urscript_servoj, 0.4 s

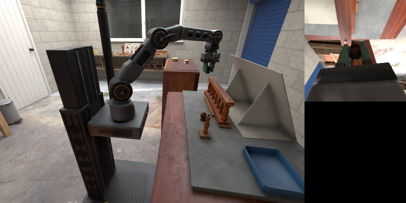R joints -26 34 61 0 84 -76, 551 242 188, 2 0 -100, -98 -22 -2, 28. Torso joints 497. Base. Camera 316 -665 398, -11 89 -44, 99 13 0
servoj([-0.4595, 0.5959, 1.0653, -0.0033, 1.4635, -1.3300])
rq_move(179)
set_torso([0.497])
set_base([0.000, 0.000, 0.0000])

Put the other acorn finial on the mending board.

servoj([-0.4950, 0.4224, 1.3938, -0.0017, 1.3142, -0.4234])
rq_move(255)
set_base([0.000, 0.000, -0.0001])
